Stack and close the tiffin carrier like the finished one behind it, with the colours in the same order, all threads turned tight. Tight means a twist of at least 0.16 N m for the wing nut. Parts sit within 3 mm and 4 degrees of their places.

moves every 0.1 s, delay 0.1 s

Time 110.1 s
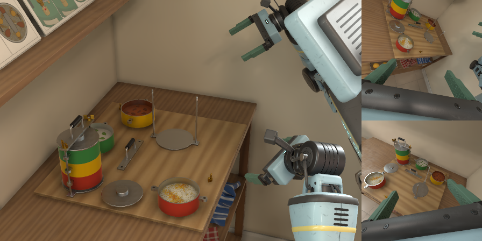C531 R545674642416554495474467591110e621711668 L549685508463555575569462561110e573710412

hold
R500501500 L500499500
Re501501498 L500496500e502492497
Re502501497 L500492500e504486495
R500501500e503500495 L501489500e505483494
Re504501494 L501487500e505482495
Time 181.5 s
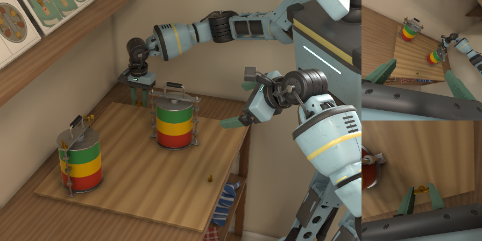C531 R470749682500600500409500542032e545676690 L531658525444555562550462578110e596674438

B497536457
B498536456
B498535457
B497533460
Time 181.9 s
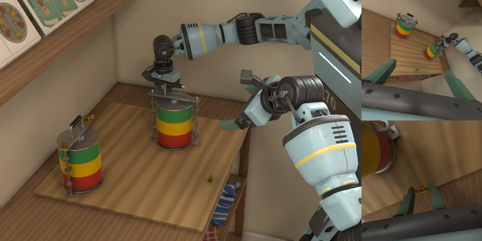C531 R492749686500600500415500553032e567676684 L531658522453555569560462571110e584674428

B497530463
B498527467
B498523472
B498518477
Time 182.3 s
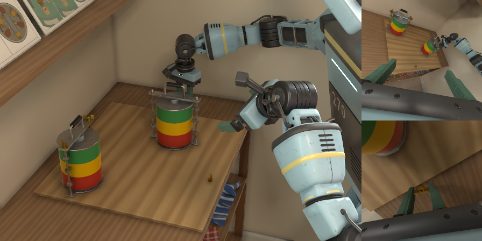C531 R509749687500600501421500562032e584676677 L532658520460554574567462564110e574674421

B499513483
B499508491
hold
hold
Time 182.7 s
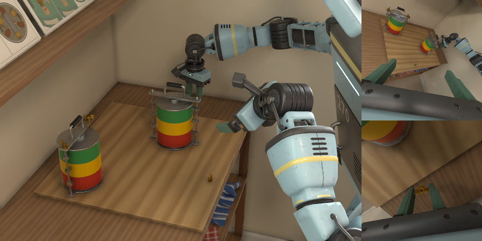C531 R515749687500600501423500564032e589676675 L532658519463554575569462562110e571674419

hold
hold
hold
R495493497500493500500
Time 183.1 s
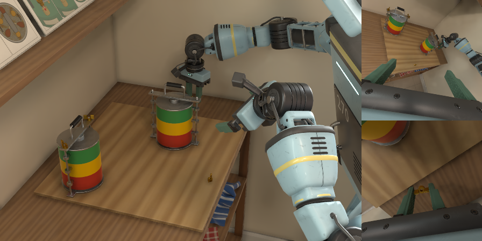C531 R515749687500600500423500564032e589676675 L532658520463555575569462562110e571674419

R490487494500485500500
R484480490500477500500
R480475487500471500500
R475470484500465500500
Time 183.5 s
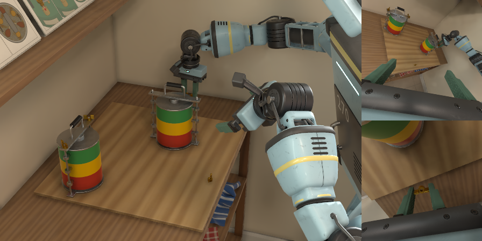C531 R508741683500600500407500536032e584675673 L532658520463555575569462562110e571674419

R471468481500460499500
R469468479501458499500
R469469477500457500500
R468471476500457500500
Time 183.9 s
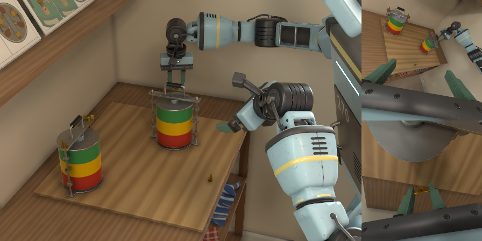C531 R495727674500600500403500475032e572671666 L531658519463555575569462562110e571674419

R468473474500457500500
R469475473501458500500
R470478473500460500500
R475485474500465500500
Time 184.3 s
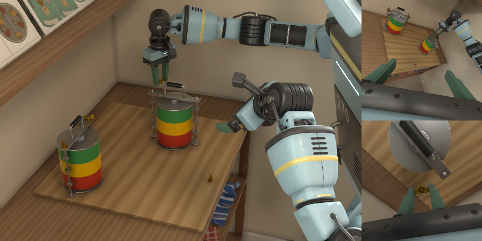C531 R481716662500600500437500422032e558665654 L532658519462555575569462562110e571674419

R481493476501471500500
R488499481501479500500
R493502486500486500500
R496502493499493500500
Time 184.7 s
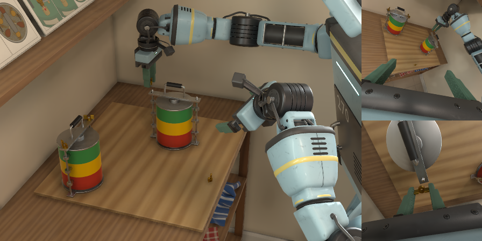C531 R475714654500600501466501406032e552663646 L532658519463555575569462562110e571674419

hold
R500500500
hold
R501500500
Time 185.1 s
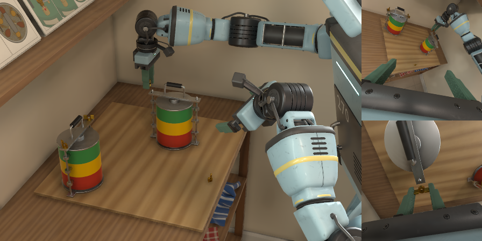C531 R475715653500600500468500405032e551663646 L532658519463555575569462562110e571674419

R505501499500498500500
R508503498500497500500
R508505498500497500500
R505505499500498500500
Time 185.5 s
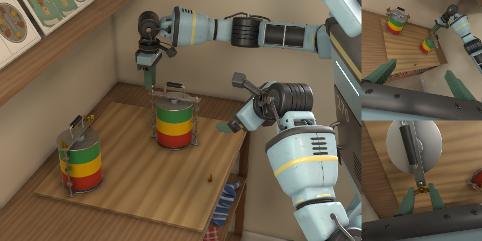C531 R478716652500600500471500404032e554665650 L532658520463555575569462562110e571674419

R501505499
R500506500
R500507500
R500506500
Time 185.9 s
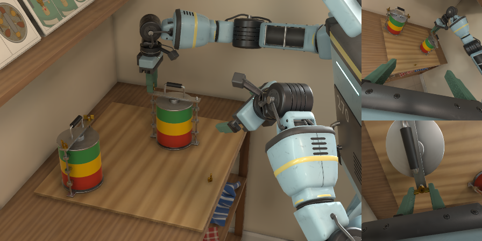C531 R478718652500600500472500404032e555666650 L531658519463555575569462562110e571674419

hold
hold
hold
hold
R501502500500504500500
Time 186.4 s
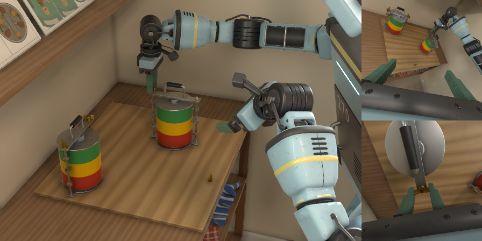C531 R478718652500600500472500404032e555666650 L532658519463555575569462562110e571674419

R501502500500522500500
R501502500500542500500
R501500499500552500500
R502499499499554500500
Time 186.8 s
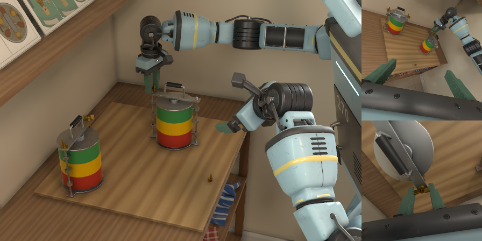C531 R478719652500600501427500431032e555667650 L531658519463555575569462562110e571674419

R502500500499554501500
R502500500500554500500
R503500499500554500500
R502500499499554500500
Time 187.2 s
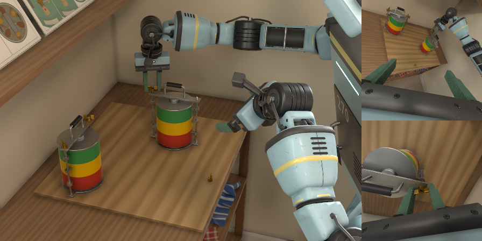C531 R478719652499600501400499506032e556668651 L531658520463555575569462562110e571674419

R502500499499554500500e500507498
R502500499499554500500
R502501498499553500500
R502501498499553499500
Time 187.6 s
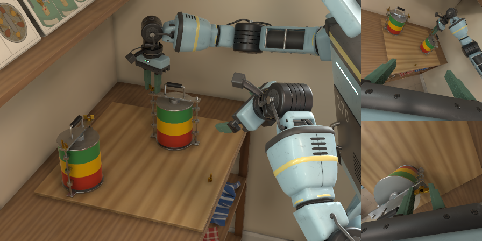C531 R478719652499600500436499577032e556670650 L531658520463555575569462562110e571674419

R502501498500554499500
R502501498500554499500
R502500498499554500500
R501500498499554500500
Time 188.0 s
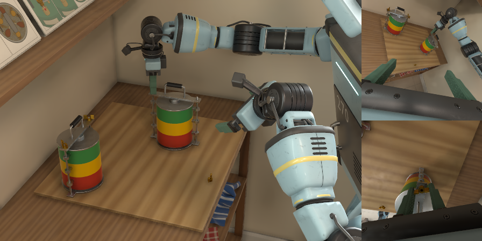C531 R479719652499600500512500599032e556671649 L531658520463555575569462562110e571674419

R500500498500553500500
R500500498500553500500
R500500499500554500500
R500501499499554500500e498506494
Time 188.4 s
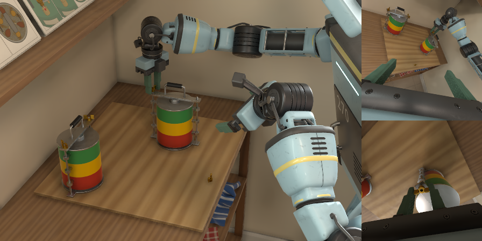C531 R478719651500600501580500560032e555672648 L531658520463555575569462562110e571674419

R500501499499554500500
R499500499500554500500
R499500499500554500500
R499500500500553500500
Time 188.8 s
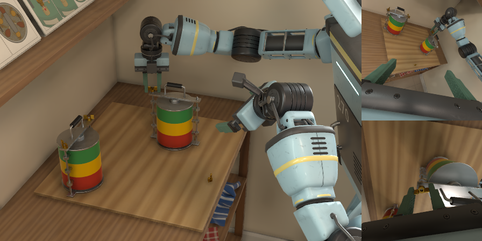C531 R478719651500600501599500483032e554674646 L532658520463555575569462562110e571674419

R500500500499553500500
R500500500500554500500
R500500501500554500500
R500500501500550500500
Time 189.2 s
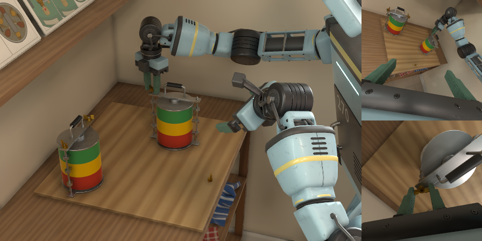C531 R478719652500600500555500417032e554675644 L531658519463555575569462562110e571674419

R500500500500531500500
R500500500500511500500
hold
hold
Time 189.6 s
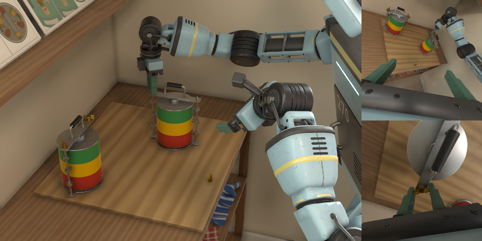C531 R478719652500600500530500405032e553676644 L532658519463555575569462562110e571674419

R500500500500500500510
R500500500500500500508
hold
hold
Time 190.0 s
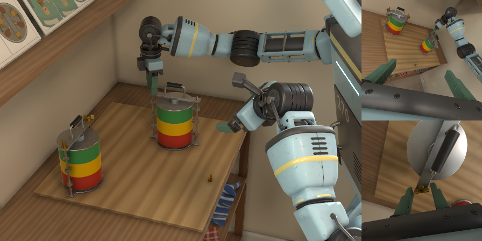C531 R478719652500600500530500405040e553676644 L532658519463555575569462562110e571674419

R500499500500488500500
R501496500500468500500e502501502
R502495500500454500500e502499504
R501498500500449500500e502497505
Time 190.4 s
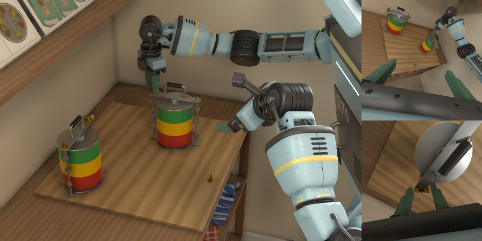C531 R478718651500600500566500425040e554676645 L531659519463555575569462562110e571674419

R500499501500448500500
R500501500500448500500
R500499500500448500500
R500500500501448500500
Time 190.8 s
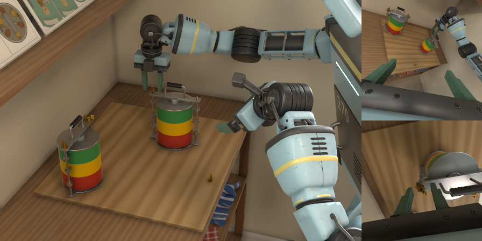C531 R478718652500600500600500494040e554674647 L532658519463555575569462562110e571674419

R500500500501449500500
R500500500500449500500
R500499500500448500500
R500500500500448500500
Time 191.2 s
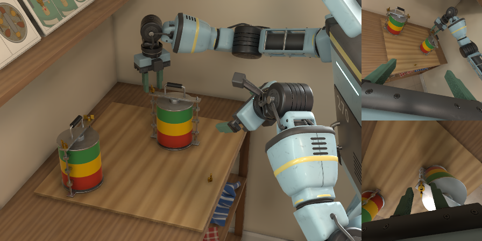C531 R479718652500600500575500566040e555672648 L532658519463554575569462562110e571674419

R500500500500449499500
R500500500500449499500
R499500500500448500500
R500500501500448500500
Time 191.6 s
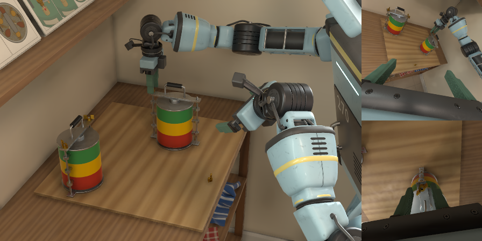C531 R478718651500600500507500600040e555670649 L532658519463555575569462562110e571674419

R500500501500449500500e501500500
R500500500500449500500
R500500499501448500500
R500500500501448500500
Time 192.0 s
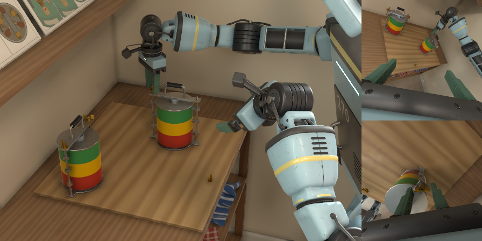C531 R478718652500600501435499576040e555669650 L532658519463555575569462562110e571674419

R500500500500449500500
R500500500500449499500
R500500500500448499500
R500500500500448500500
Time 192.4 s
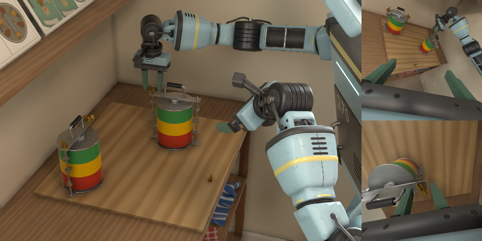C531 R478718651500600500400500508040e555668650 L532658519463555575569462562110e571674419

R500499501500448500500
R500499500500448500500
R500500500500460500500
R500501500500481500500
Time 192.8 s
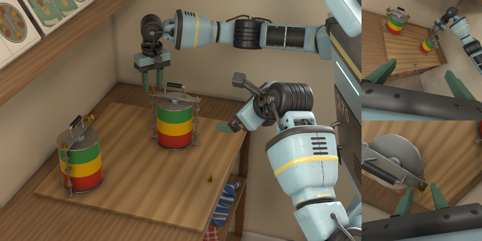C531 R479718652500600500419500441040e556666651 L532658519463555575569462562110e571674419

hold
hold
R500500500501500500461
hold
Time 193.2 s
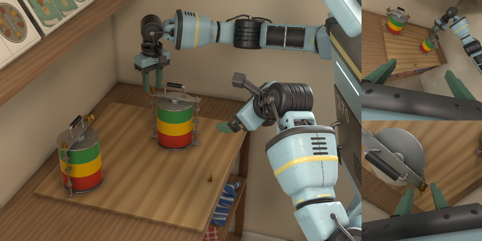C531 R478718652499600500422500438032e556666651 L532658519463555575569462562110e571674419

hold
hold
hold
hold
R500500500500504499500
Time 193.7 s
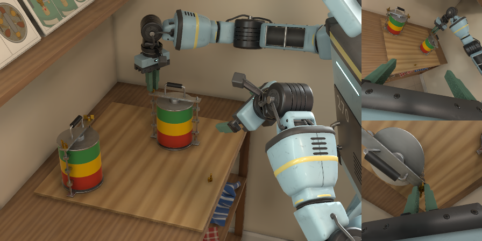C531 R478718652499600501422500438014e556666651 L532658519463555575569462562110e571674419

R500500500499522499500
R500499500500541500500
R500499501500550500500
R500500500500551500500
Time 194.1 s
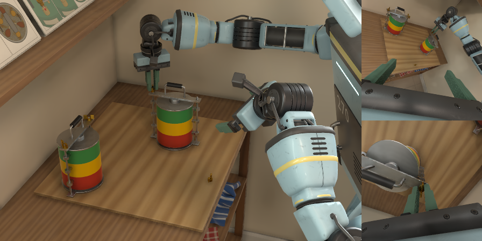C531 R478717652501600500401501484004e555666650 L532658519463554575569462562110e571674419

R500501500500552500500e500506498
R500501500500552501500
R500502500500551501500
R500502500500551500500
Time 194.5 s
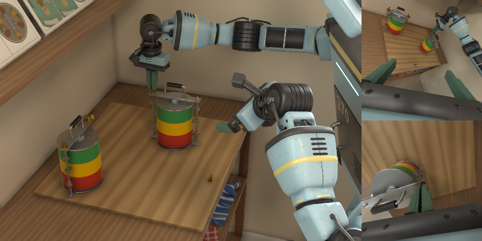C531 R478717652500600500418500558004e555668650 L532658519463555575569462562110e571674419

R500502500500552500500
R500502500500552500500
R500502500500552500500
R500502500500552501500
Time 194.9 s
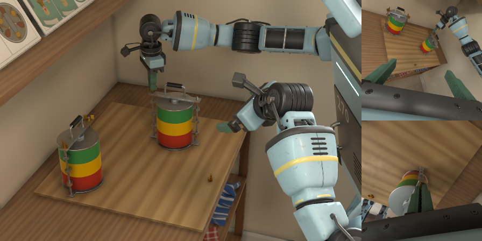C531 R478717652501600500483500599004e554669648 L532658519463555575569462562110e571674419

R500502500500551501500
R500502500500551500500
R500502500500552500500e500506496
R500502500500552501500
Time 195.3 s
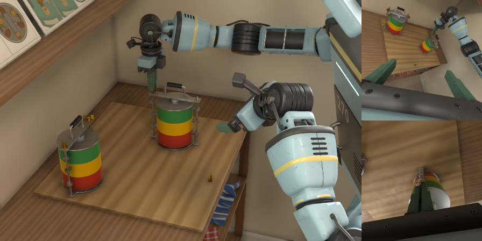C531 R478717652501600500557500582004e554671648 L532658519463555575569462562110e571674419

R500502500500551500500
R500502500501551500500
R500502500501552500500
R500502500500552500500
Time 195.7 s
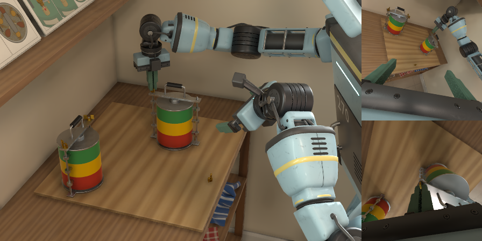C531 R478717652500600500598499518004e554672647 L532658519463555575569462562110e571674419

R500502499500551500500
R500502499501551500500
R500502499500552500500e499507495
R500502499500552500500
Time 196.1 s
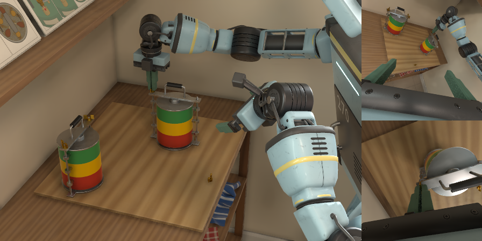C531 R478717652500600500583500444004e554674645 L532658520463555575569462562110e571674419

R500502499500551500500
R500502499500548500500
R500502499500530500500
hold
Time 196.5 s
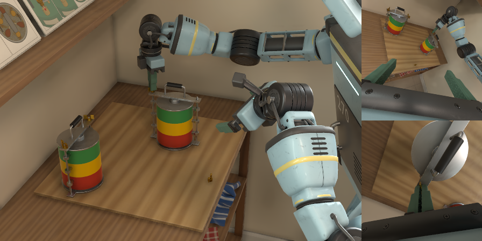C531 R478717652500600500532500405004e553675644 L532658519462555575569462562110e571674419

R500502500500501500500
hold
R500502500500500500536
hold
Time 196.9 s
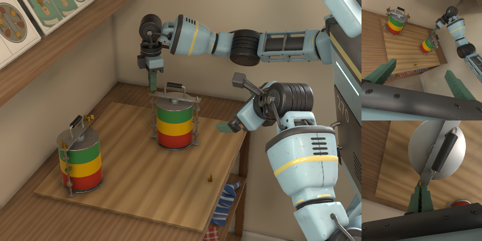C531 R478717652500600500531500405013e553675644 L532658519463555575569462562110e571674419

hold
hold
R500500499500496500500
R500500500500477500500
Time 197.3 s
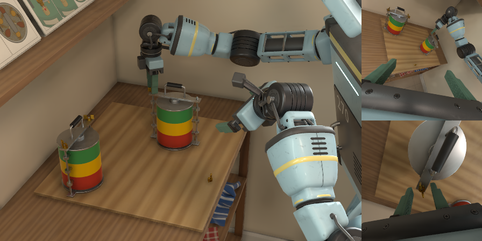C531 R478718652500600500533500406040e553676644 L532658519462554575569462562110e571674419

R500500500500458500500
R500500500500449500500
R500500500500447500500
R500500501500447499500
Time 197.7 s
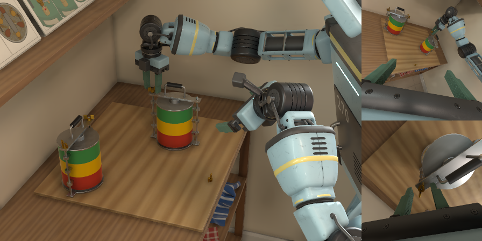C531 R478718652500600501587500450040e554674646 L532658519463554575569462562110e571674419

R500500500500447499500
R500500500500447500500
R500500500500447500500
R500500500500447500500e500499500
